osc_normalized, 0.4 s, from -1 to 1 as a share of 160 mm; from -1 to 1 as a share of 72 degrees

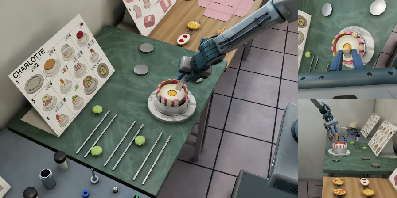R 564 -1 170, 44 -21 -87, -85 -40 -34, 22. Base. Camera 312 899 1065, 27 -62 -74, -92 -40 -1

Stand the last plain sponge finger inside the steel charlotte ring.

[-0.097, 0.178, -0.023, -0.316, -0.013, 0.327, 0.60, 0.000, 0.000, 0.000]
